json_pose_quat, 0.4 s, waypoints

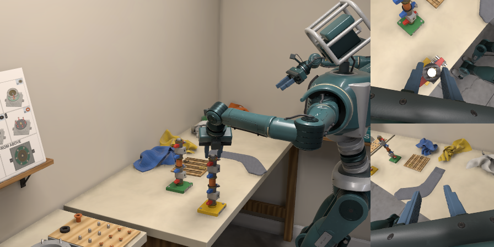R 358 -331 1147, 63 53 -57, 64 -76 -1, 43. L 391 411 1040, 26 -44 -86, -86 -51 -1, 33. Base. Camera -209 1794 1605, 44 -85 -29, -89 -46 0
{"right": {"position": [0.358, -0.331, 1.147], "rotation": [0.161, -0.833, -0.302, -0.434], "gripper": 0.043}, "left": {"position": [0.391, 0.411, 1.040], "rotation": [0.128, 0.836, -0.481, 0.230], "gripper": 0.033}, "base": [0.000, 0.000, 0.000]}

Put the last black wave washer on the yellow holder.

{"left": {"position": [0.391, 0.411, 1.039], "rotation": [0.131, 0.837, -0.480, 0.227], "gripper": 0.045}}
